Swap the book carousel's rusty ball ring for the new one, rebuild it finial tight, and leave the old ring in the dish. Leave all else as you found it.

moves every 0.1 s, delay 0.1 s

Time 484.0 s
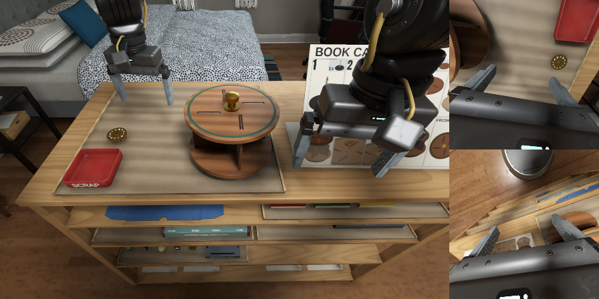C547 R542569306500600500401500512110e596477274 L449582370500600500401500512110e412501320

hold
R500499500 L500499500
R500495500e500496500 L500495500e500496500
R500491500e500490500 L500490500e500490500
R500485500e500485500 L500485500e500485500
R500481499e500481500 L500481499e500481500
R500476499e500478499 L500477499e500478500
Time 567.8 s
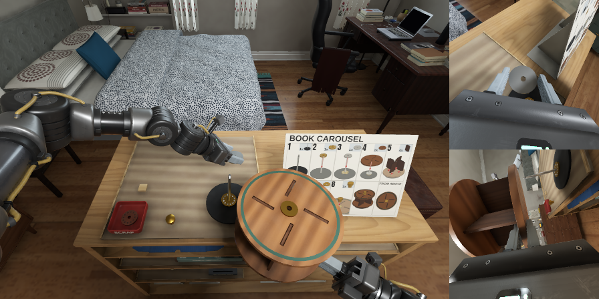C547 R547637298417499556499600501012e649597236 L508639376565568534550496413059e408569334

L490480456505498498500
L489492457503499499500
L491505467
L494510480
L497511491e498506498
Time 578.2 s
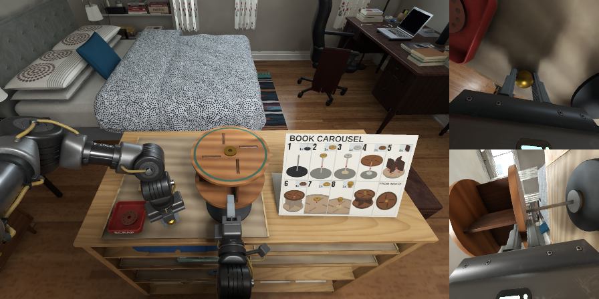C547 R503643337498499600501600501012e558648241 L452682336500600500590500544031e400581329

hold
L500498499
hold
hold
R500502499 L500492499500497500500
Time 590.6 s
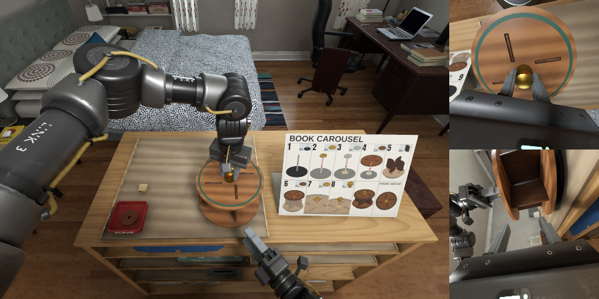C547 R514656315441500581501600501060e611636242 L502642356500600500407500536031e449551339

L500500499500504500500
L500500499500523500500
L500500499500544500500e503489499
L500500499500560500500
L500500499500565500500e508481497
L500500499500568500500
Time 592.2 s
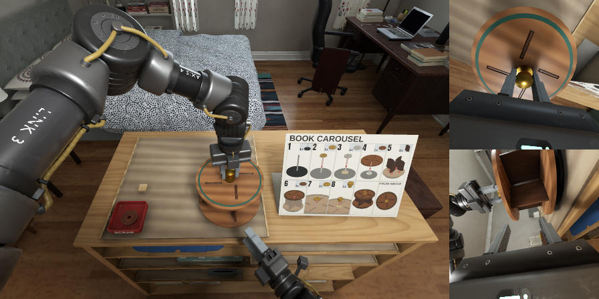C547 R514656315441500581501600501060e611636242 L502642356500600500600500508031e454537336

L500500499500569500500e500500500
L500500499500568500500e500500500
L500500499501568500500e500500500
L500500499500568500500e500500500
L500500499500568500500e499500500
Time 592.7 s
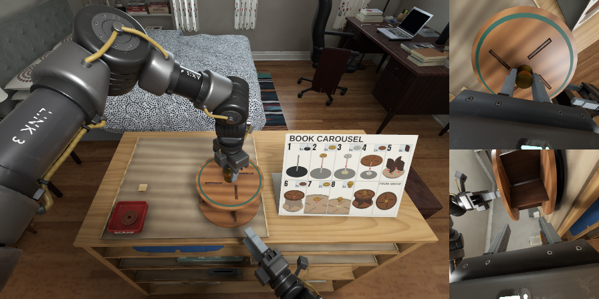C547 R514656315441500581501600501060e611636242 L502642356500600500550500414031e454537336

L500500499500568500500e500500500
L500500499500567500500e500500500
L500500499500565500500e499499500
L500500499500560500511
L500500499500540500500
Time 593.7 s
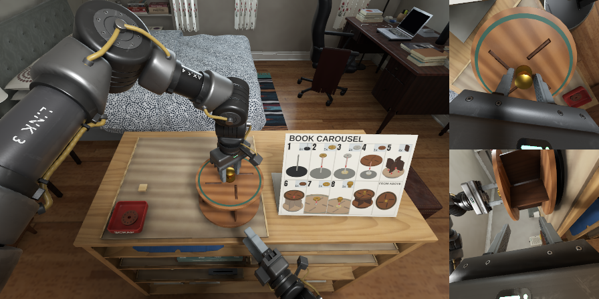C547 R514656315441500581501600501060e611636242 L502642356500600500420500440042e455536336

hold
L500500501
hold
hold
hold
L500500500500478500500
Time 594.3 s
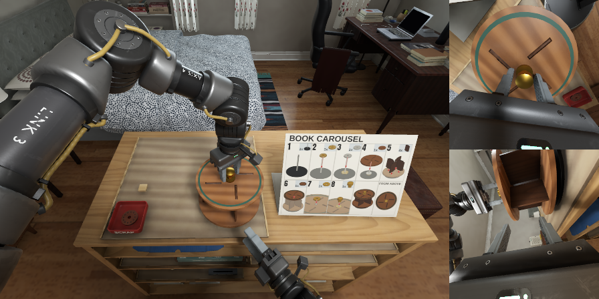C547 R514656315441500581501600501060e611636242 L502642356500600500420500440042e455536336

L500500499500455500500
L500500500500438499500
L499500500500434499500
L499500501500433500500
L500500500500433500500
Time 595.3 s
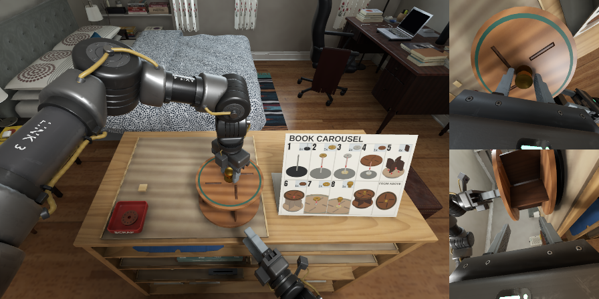C547 R514656315441500581501600501060e611636242 L502642356500600500577500436042e448549339

Re501500500 L500500500500432500500
L500500500500432500500e500502500
L501499500500432500500e502500500
L500500500499432500500e501499500
L500500500499432500500e501499500
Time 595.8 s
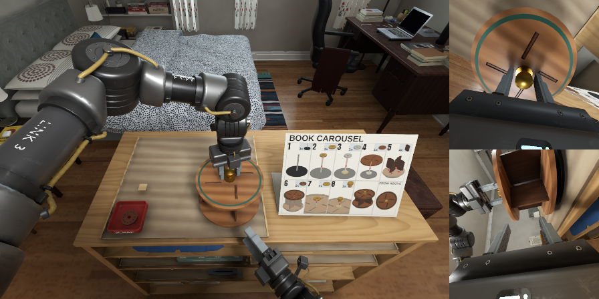C547 R514656315441500581501600501060e611636242 L502642356500600501591500541042e449549339

L499501499500431500500e499502500
L500499500500431500500e502499499
L500499500500431500500e500500500
L500499500500432500500e500500500
L499501499500432500500e500501500
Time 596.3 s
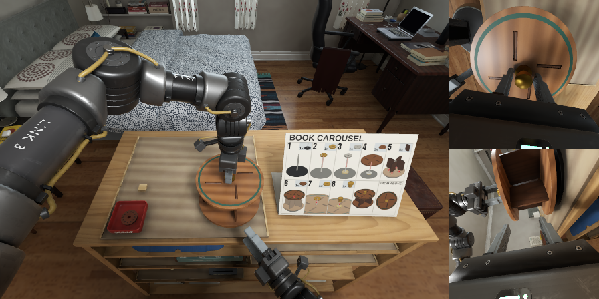C547 R514655315441500581501600501060e611636242 L502642356500600500503500600042e449548339

L500501500500433500500e500500500
L500499500500435500500
L500499500500440500460e499507500
L500500500500460500460
L500500500500482500462
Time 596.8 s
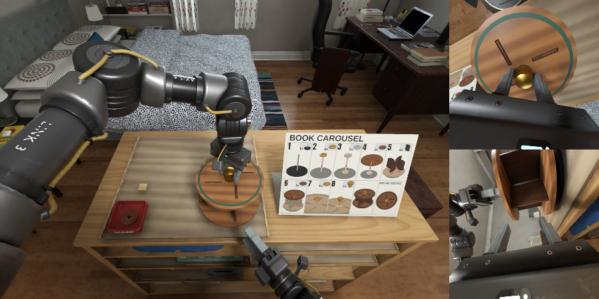C547 R514655315441500581501600501060e611636242 L502642356500600500419500558042e449550339

hold
L500501500500503500500
L500501500500523500500e501493500
L500501500500544500500
L500501500500560500500
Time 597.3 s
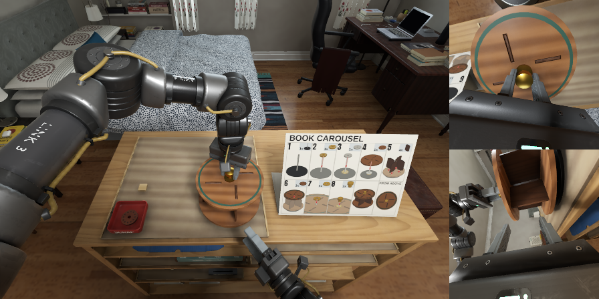C547 R514656315441500581501600501060e611636242 L502642356500600500410500544031e449550339

L500501500499566500500e505484498
L500501500499568500500
L499501500500569500500
L499501500500568500500e508482496
L499501500500568500500
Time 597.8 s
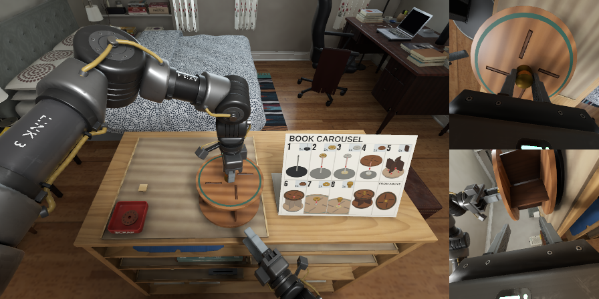C547 R514656315441499581501600501060e611636242 L502642356500600500493500600031e451543338

L499501500500568500500
L499501500500568501500e504494498
L499501500500568500500e503498499
L499501501500568500500e501501500
L500501501500568500500e501500500
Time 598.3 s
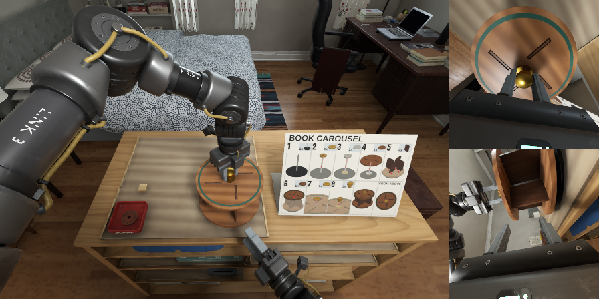C547 R513656315441499581501600501060e611636242 L502642356500600500581500559031e454538337

L500501501500568500500e499503501
L500501501500568500500e499503501
L500501501500568500500e500501500
L500501501500569500500e500501500
L500501501501568500500e500500500
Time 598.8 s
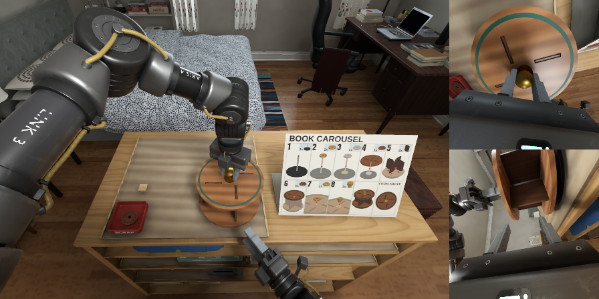C547 R514656315441499581501600501060e611636242 L502642356500600500583500444031e454538337

L500501500500568500500e500500500
L500501500500568500500e500500500
L500501500500568500500e500500500
L500501500500568500500e500500500
L500501500500566500500e500500500
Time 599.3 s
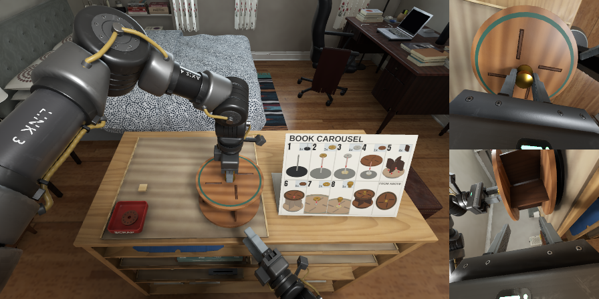C547 R514656315441500581501600501060e611636242 L502642356500600500486500401031e454538336

L500501500500560500511
L500501500500539500500
L500501500500518500500
hold
hold
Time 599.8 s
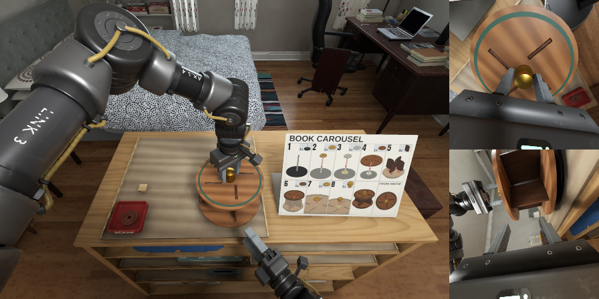C547 R514656315441500581501600501060e611636242 L502643356500600500420500440042e455537336

hold
L500499500500478500500
L500499500500455500500
L500500500500439500500
L500501500500434500500
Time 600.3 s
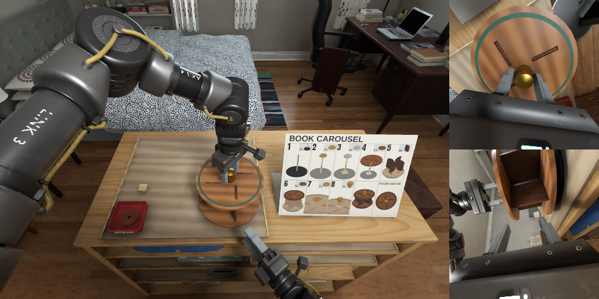C547 R514656315441500581501600501060e611636242 L502642356500600500446500416042e454538337

L500500500500432500500
L500500500500432500500
L500500500500432500500
L500500500501432500500
L500500499500432500500e497509501
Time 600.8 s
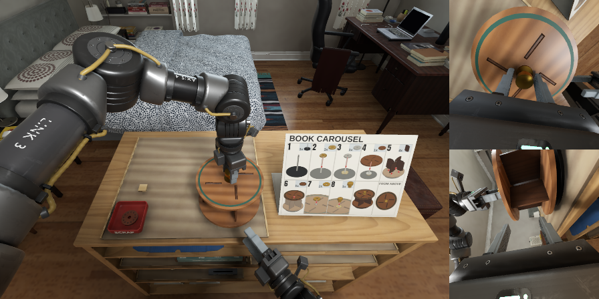C547 R514656315441500581501600501060e611636242 L502643356500600500542500409042e450547338

L499500500500432500500e499505500
L499500500500432500500e500498500
L500500500500432500500
L500499500500433500500e502499499
L500501499500432500500e501502500
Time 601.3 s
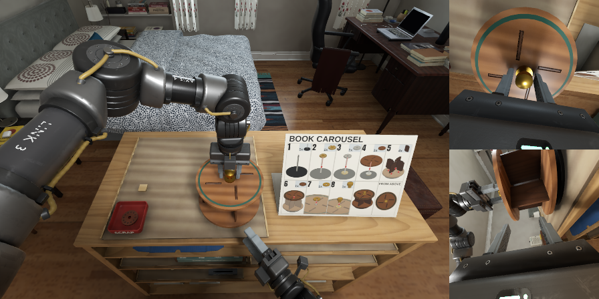C547 R514656315441499581501600501060e611636242 L502643356500600500600500509042e448550339

L500500500500432500500e501497500
L500499500500431500500e501497500
L500501500499431500500e501501500
L500500499499432500500e500500500
L500500500500433500500e500502500
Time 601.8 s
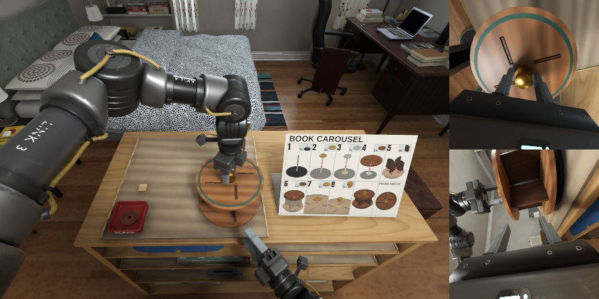C547 R514656315441500581501600501060e611636242 L502643356500600500536500593042e449549339

L500500500500432500500e500498500
L500499500500432500500e500499500
L500500500500432500500e500502500
L500500500500434500500
L500500500500440500460e499506500
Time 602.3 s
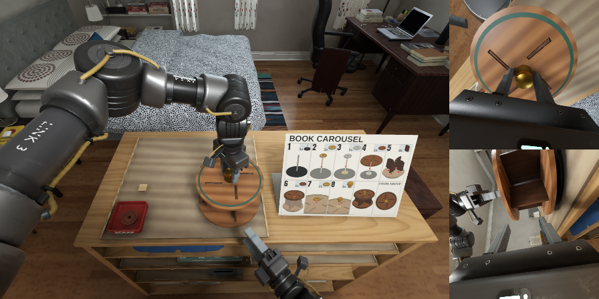C547 R514656315441500581501600501060e611636242 L502643356500600500440500580042e449550339

L499500500500461500460
L500500500500483500460
L500500499500496500460
hold
hold
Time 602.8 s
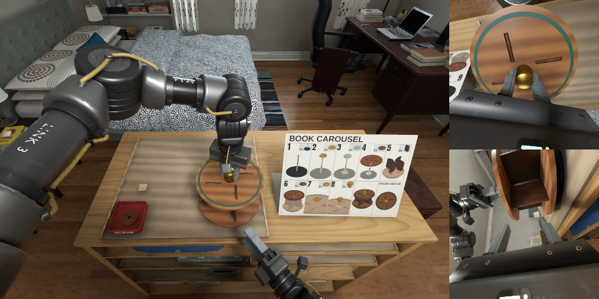C547 R514656315441500581501600501060e611636242 L502643356500600500407500536031e448551339

L500500499500504500500
L500500499500523500500
L500500499500545500500e503488499
L500500499500560500500
L499500500500565500500
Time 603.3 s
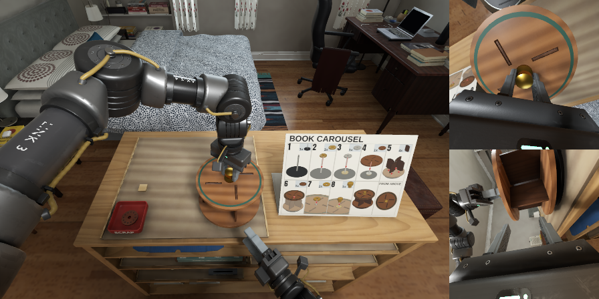C547 R514656315441500581501600501060e611636242 L502643356500600500426500567031e449550339

L499500500500568500500e507482497
L499500500500568500500
L499500500500569500500
L499500500500569500500
L499500500500568500500
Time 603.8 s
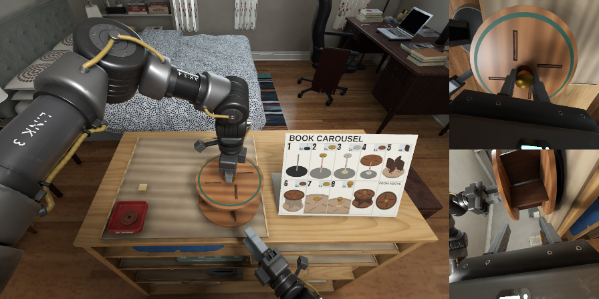C547 R514656315441499581501600501060e611636242 L502642356500600500526500597031e452542338

L499500500500568501500e507490497
L499500501500568501500e502497499
L499500501500568500500e500500500
L499500501500569500500e500500500
L500500501500568500500e500500500
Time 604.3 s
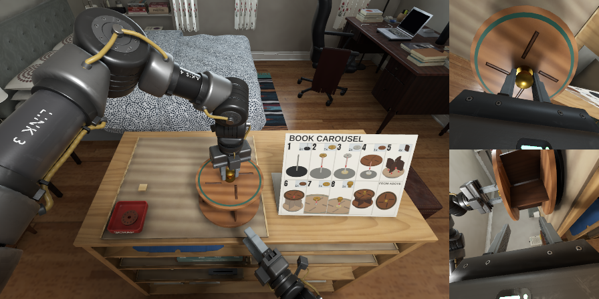C547 R514656315441499581501600501060e611636242 L502643356500600500598500519031e454538337

L500500501500568500500e500500500
L500500501500567500500e500500500
L500500501500568500500e500500500
L500500501500568500500e500500500
L500500501500569500500e502497499
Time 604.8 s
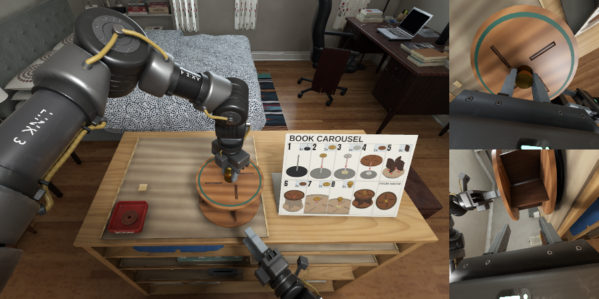C547 R514656315441500581501600501060e611636242 L502643356500600500560500420031e454538337

L500500501500568500500e502497499
L500500500500568500500e500500500
L500500500500568500500e500500500
L500500500500566500500e500500500
L500500500500560500511
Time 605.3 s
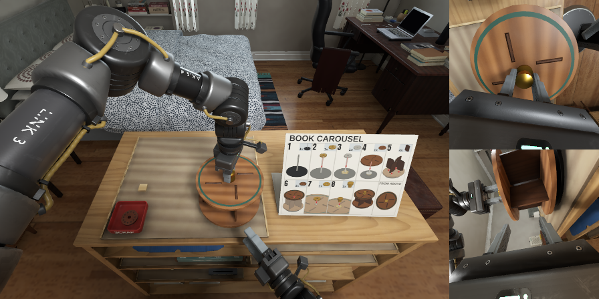C547 R514656315441500581501600501060e611636242 L502643356500600500455500411031e454538336

L500500500500540500500
hold
hold
hold
hold
L500500500500478500500
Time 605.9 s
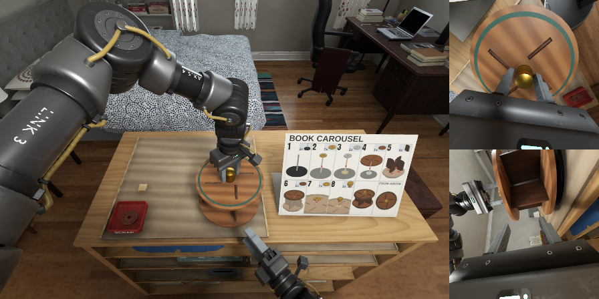C547 R514656315441500581501600501060e611636242 L502643356500600500420500440042e455536336

L500500500500455500500
L500500500500439500500
L500500500500434500500
L500500500500432500500
L500500499500431500500
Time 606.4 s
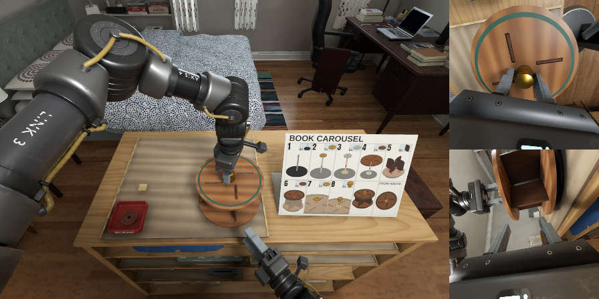C547 R514656315441500581501600501060e611636242 L502643356500600500465500406042e452541337

L500500500500432500500
L500500500500433500500
L500501500500432500500e497510501
L499500500500432500500e499506500
L500500500500432501500e502499500
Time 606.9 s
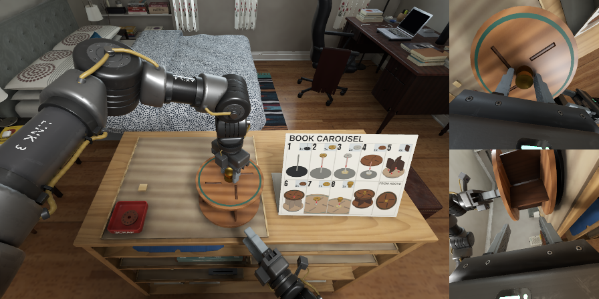C547 R514656315441500581501600501060e611636242 L502643356500600500569500428042e449549339

L500499499500432500500
L500500499500433500500e500498500
L499500500500432500500e499500500
L500500500500432500500e503497499
L500500500500432500500e502501499
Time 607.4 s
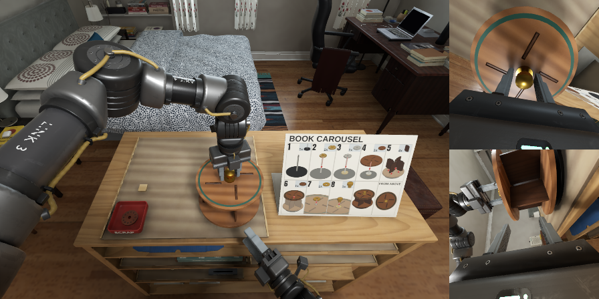C547 R514656315441500581501600501060e611636242 L502643356500600500591500541042e449550339

L500499500500432500500e500500500
L500500500500431500500e500500500
L500500500500432500500e499501501
L500500500499432500500e501499500
L500500500499432500500e499500501
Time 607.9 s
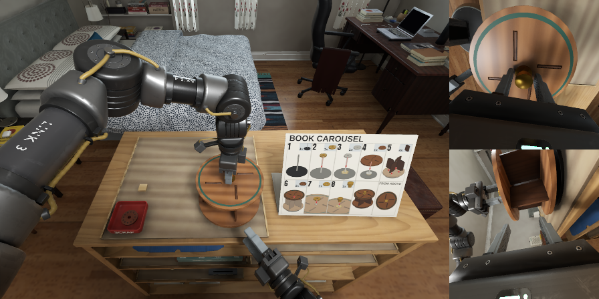C547 R514656315441500581501600501060e611636242 L502643356500600500514500599042e449550339

L500500500500432500500e500501500
L500500499500434500500
L500500500500440500460e499502500
L499500500500460500460
L500499500500482500460
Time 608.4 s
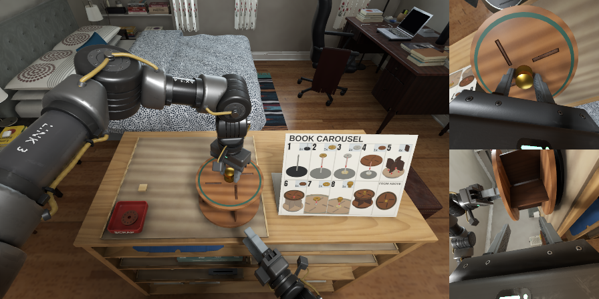C547 R514656315441500581501600501060e611636242 L502643356500600500414500550042e448551339

L500500499500496500467
L499500499500503500500
L499500499500519500500e503492499
L499500499500538500500
L499500499500554500500
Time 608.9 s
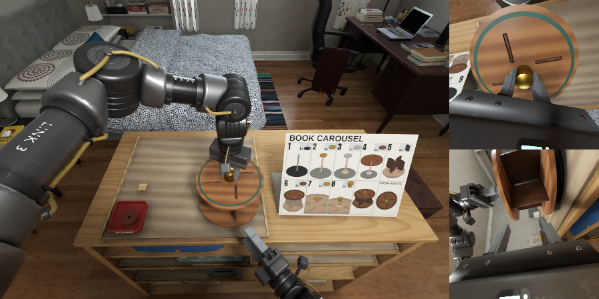C547 R514655315441500581501600501060e611636242 L502643356500600500409500542031e449550339

L499500499500562500500
L499500500500564500500e508484497
L499500500500566500500
L499500500500565500500
L499500500500566500500e509484496
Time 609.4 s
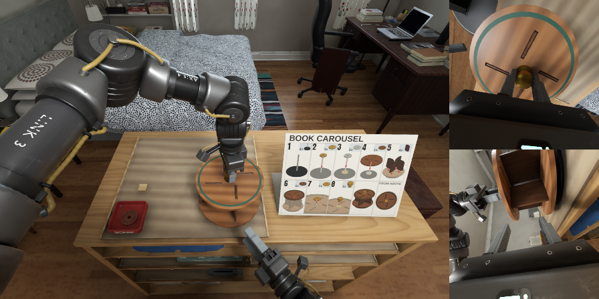C547 R514656315441500581501600501060e611636242 L502643356500600500472500596031e452543338

L499500500500565500500e507488497
L499500500500565500500e504493498
L499500501500565500500e502497499
L499500501500564500500e500500500
L499500501501565500500e501500500
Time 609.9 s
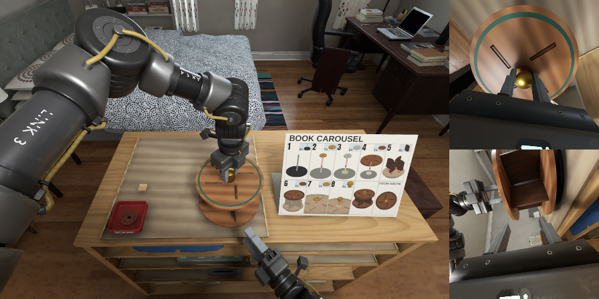C547 R513656315441499581501600501060e611636242 L502643356500600500571500571031e454538337

L499500501501565500500e500500500
L500500501500564500500e499500500
L500500501500564500500e500500500
L500500501500564500500e500500500
L500500501500565500500e499499500
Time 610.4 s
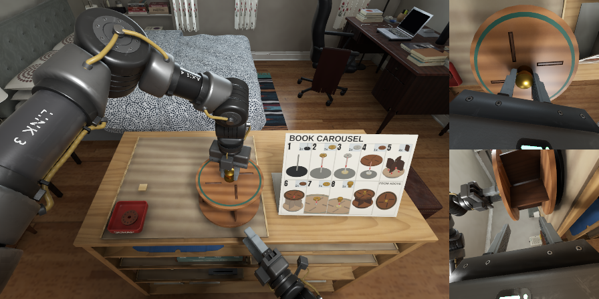C547 R514656315441500581501600501060e611636242 L502643356500600500593500464031e454538337

L500500501500565500500e499499500
L500500501500565500500e500500500
L500500501500562500500e500500500
L501500500500559500500e500500500
L501500500500555500500e500499500
